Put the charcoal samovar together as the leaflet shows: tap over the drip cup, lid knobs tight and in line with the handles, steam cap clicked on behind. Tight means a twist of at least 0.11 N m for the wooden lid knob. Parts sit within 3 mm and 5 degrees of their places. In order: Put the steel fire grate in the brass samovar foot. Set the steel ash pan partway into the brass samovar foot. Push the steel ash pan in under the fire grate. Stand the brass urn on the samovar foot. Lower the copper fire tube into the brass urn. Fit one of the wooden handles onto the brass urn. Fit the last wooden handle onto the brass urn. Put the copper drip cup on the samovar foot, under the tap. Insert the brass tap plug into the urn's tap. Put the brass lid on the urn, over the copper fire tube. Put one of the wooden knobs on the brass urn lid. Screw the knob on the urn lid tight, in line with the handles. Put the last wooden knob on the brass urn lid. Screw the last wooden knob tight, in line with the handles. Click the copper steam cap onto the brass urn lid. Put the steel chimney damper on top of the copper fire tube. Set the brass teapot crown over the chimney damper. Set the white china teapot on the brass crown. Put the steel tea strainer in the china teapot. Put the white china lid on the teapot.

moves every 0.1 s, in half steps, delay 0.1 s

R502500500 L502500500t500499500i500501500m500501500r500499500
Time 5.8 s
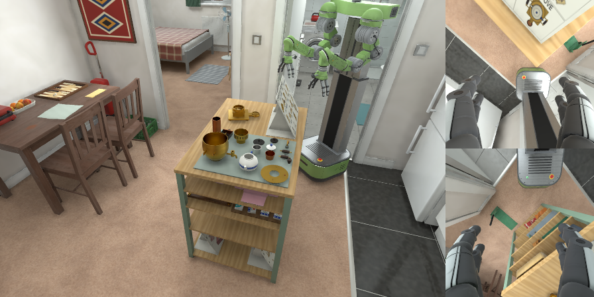C536 R627698781500600500543500410126t518426647i518574647m482574647r482426647e693663810 L667698690500600500457500590126t518574647i518426647m482426647r482574647e734661720

R498508489 L506506510498500500500t500494500i500506500m500506500r500494500
R492520473 L514520526494500499500t500488500i500512500m500512500r500488500
R487530458e477520484 L524536547490500498500t500489500i500511500m500511500r500489500e516514510
R483538449 L534548564488500497500t500491500i500511500m500511500r500489500
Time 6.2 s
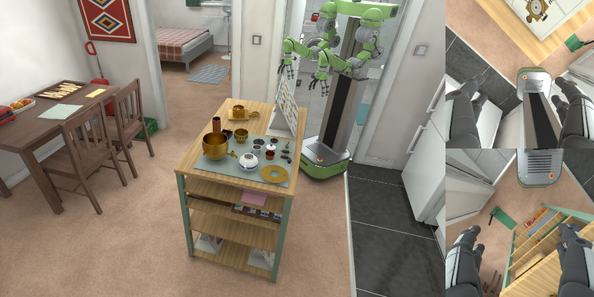C536 R625701778500600500543500410126t518426647i518574647m482574647r482426647e691664809 L669700694501600497457503590113t518564647i518435647m482435647r482564647e735663721

R485534451e478512482 L545554570490500500500t500494500i500511500m500511500r500489500e538520515
R489522460 L557558569492500498500t500495500i500511500m500511500r500489500
R500502473498506508500e501496496 L565558563498500500500t500495500i500511500m500511500r500489500
R510482482497510512500 L573560557504500501500t500493500i500511500m500511500r500489500
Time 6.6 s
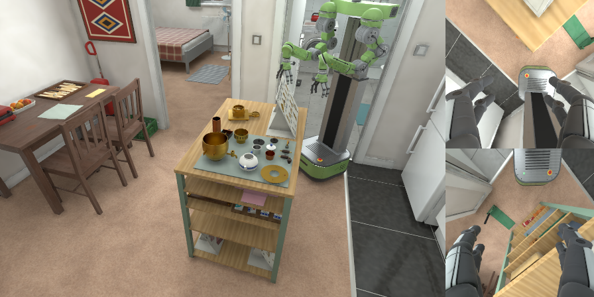C536 R622707769500600501543500410126t518426647i518574647m482574647r482426647e686667805 L678712707503599490457510590091t518556647i518449647m482449647r482551647e748669725

R521468489496516518500 L577558549508500502500t500492500i500511500m500511500r500489500
R527462490495520521500 L578558543510500502500t500492500i500512500m500512500r500489500
R531466491496524524500 L571554538510500502500t500491500i500512500m500512500r500488500
R533470491496526526500 L560546533510500502500t500491500i500511500m500511500r500488500
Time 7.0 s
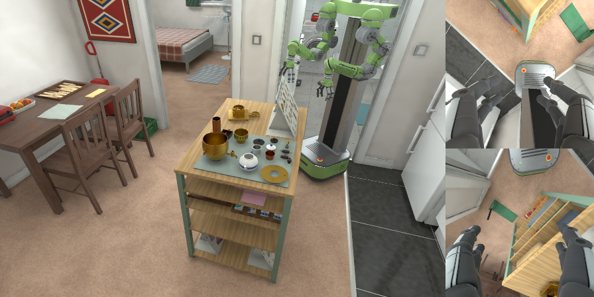C536 R626700766487599499531503405126t518426647i518574647m482574647r482426647e692668807 L693724717501600495457505590068t518546647i518462647m482462647r482538647e766675727

R532474493496526526500 L545536525508500502500t500492500i500505500m500505500r500495500
R532476497494526525500 L535526519t500489500i500504500m500504500r500496500
R533478500494524525500 L522516511t500499499i500503499m500503499r500497499
R535480500495524528500 L509506504502500500500t500493499i500514497m500514497r500486497
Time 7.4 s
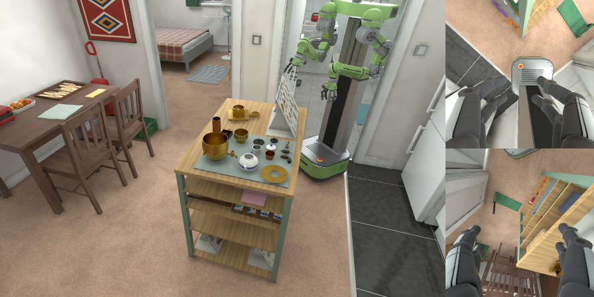C536 R632695765468595499512503401126t518426647i518574647m482574647r482426647e699672811 L702731722500600499457501590048t518534647i518470647m482470647r482530647e778676727

R535480500497524528500 Lt500496500i500501500m500501500r500499500e495528503
R533480500498524526500
R533480502500522527500 Lt500497500i500499500m500499500r500501500e492526500
R533482502500522527500 Li500498500m500498500r500502500
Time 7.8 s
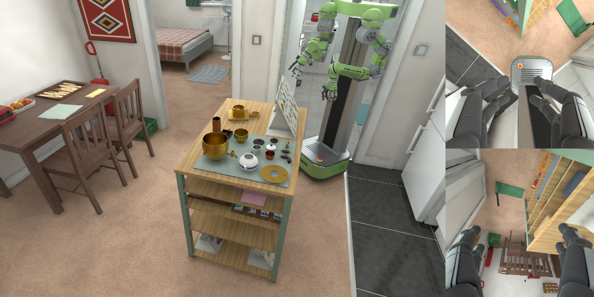C536 R639690765450587504495502400126t518426647i518574647m482574647r482426647e705675818 L703731722499600500457500590040t518530647i518474646m482474646r482526646e779676727

R529482501500520525500 Li500498500m500498500r500502500
R525484500501518521500 Le494510501
R520488501502514517500
R514494501501510513500
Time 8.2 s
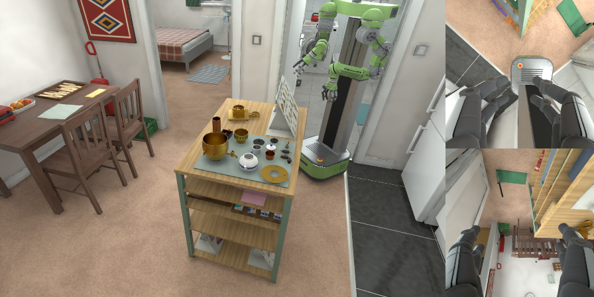C536 R645686765437576513480500402126t518426647i518574647m482574647r482426647e705674822 L703731722499600500457500590040t518528646i518472646m482472646r482528646e779679727

R508496500501506506500
hold
hold
hold
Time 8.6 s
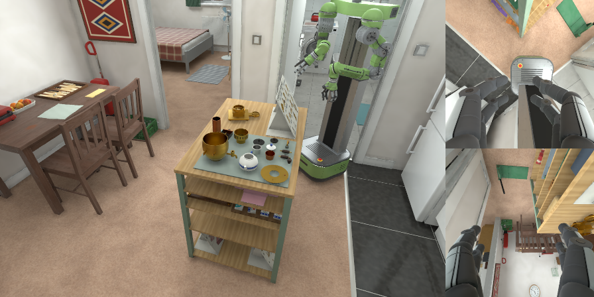C536 R646686765435574515477500403126t518426647i518574647m482574647r482426647e704673822 L703731722500600500457500590040t518528646i518472646m482472646r482528646e779679727

hold
B502505501
B505514503
B509524505
B513533507
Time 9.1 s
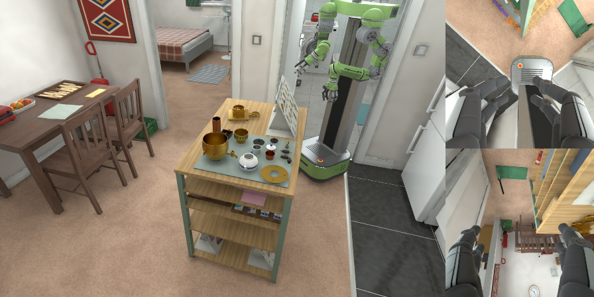C536 R646686763435575514478499402126t518426647i518574647m482574647r482426647e705673820 L703731719500600499456501590040t518528646i518472646m482472646r482528646e780679725

B516542509
B518550511
B520555512
B523560513
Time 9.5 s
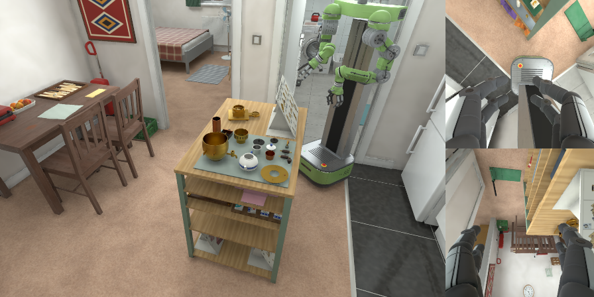C536 R648686740434574513481500402126t518426647i518574647m482574647r482426647e705673801 L707731698500600500454500589040t518528646i518472646m482472646r482528646e783678709

B524564513
B523567514
R516496494501500502500 B523567514
L517500496 B524566514
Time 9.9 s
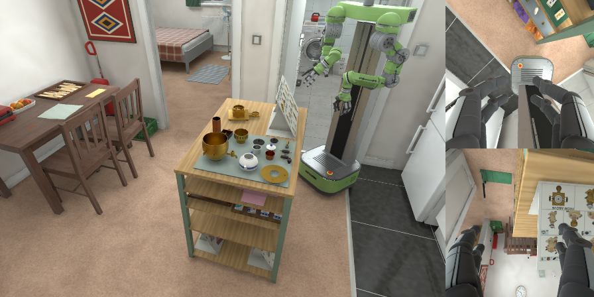C536 R650686709435575510484499401126t518426647i518574647m482574647r482426647e707673773 L711731670500600500450500587040t518528646i518472646m482472646r482528646e789678684

B524563513
B523559513
B521554512
R484504508 B518547510
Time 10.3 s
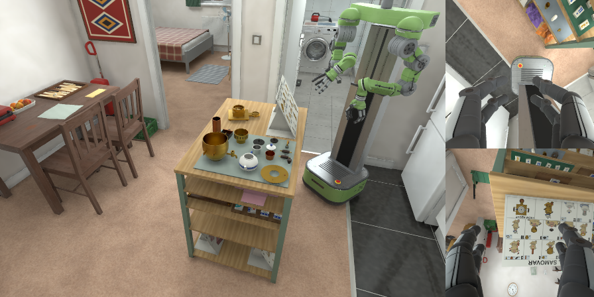C536 R660685677433574508488500401126t518426647i518574647m482574647r482426647e710673744 L721731640499600500447499585040t518528646i518472646m482472646r482528646e795678657

B515539508
B512531507
L507498504500500500500 B509522505
B505513503
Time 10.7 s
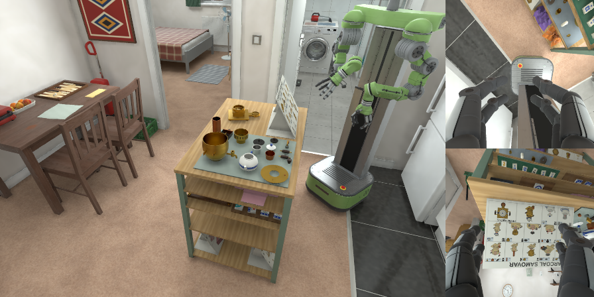C536 R661686659433574507490500400126t518426647i518574647m482574647r482426647e712673725 L724731623500600500445500584040t518528646i518472646m482472646r482528646e799679640

hold
hold
hold
hold
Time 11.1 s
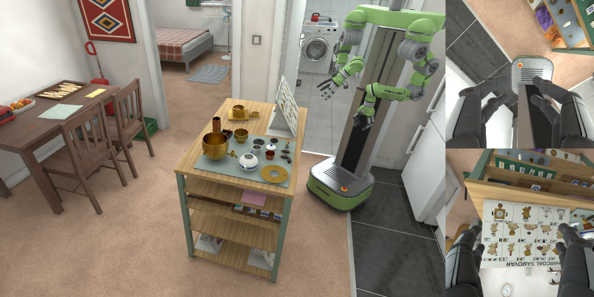C536 R662686657433574506491500400126t518426647i518574647m482574647r482426647e713673721 L725731622500600500445500584040t518528646i518472646m482472646r482528646e799679637

hold
hold
hold
B503502500
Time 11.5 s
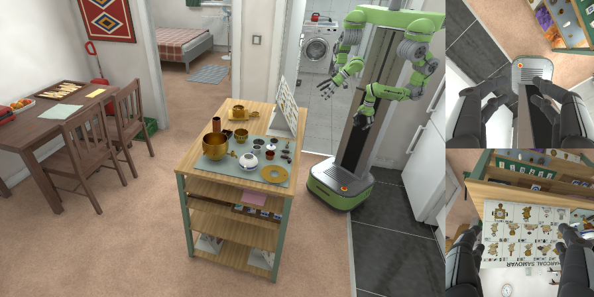C536 R662686657433574506491500400126t518426647i518574647m482574647r482426647e713673721 L725731622500600500445500584040t518528646i518472646m482472646r482528646e799679637

B506505500
B510508499
B513510499
B517513499
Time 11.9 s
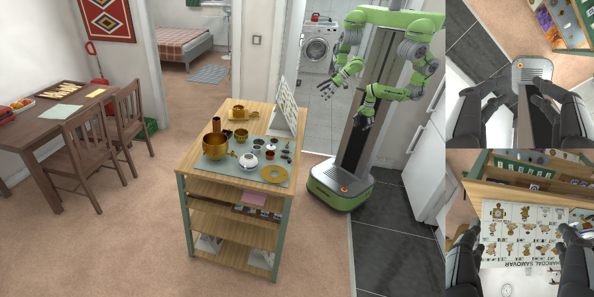C536 R661686654433574506490500400126t518426647i518574647m482574647r482426647e711673717 L723731618500600500445500584040t518528646i518472646m482472646r482528646e798679633

B521516500
B524519499
B527521499
B530524498
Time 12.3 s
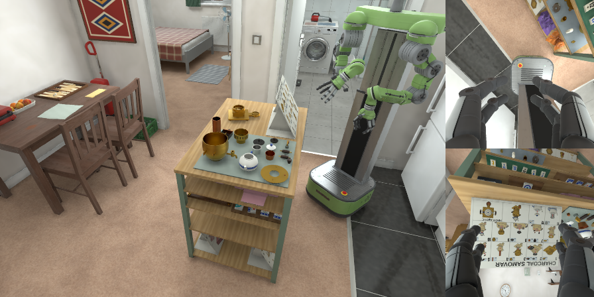C536 R657686642433574506490500400126t518426647i518574647m482574647r482426647e708673706 L719731606500600500445500584040t518528646i518472646m482472646r482528646e794679621

B534526499
B537529499
B539531498
B542533498
